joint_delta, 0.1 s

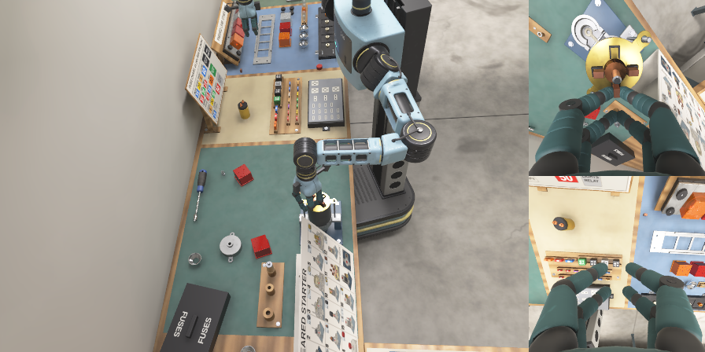R joints 97 80 -81 116 -82 104 -41, 400 -345 1082, 0 0 -100, -21 -98 0, 22, tips 19 -19 131, 19 19 131, -19 16 131, -19 -16 131. L joints 123 98 -121 111 -102 91 131, 386 493 988, 7 14 -99, -46 88 9, 2, tips 19 9 131, 19 -10 130, -19 -5 130, -19 5 130. Torso joints 724. Base. Camera 487 1196 2124, 1 -60 -80, -97 20 -16

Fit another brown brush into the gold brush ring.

R500500500500500500500501t500500500i500500500m500500500r500500500 L499497500498500502500498t500484493i500522488m500519489r500481489 B500500500
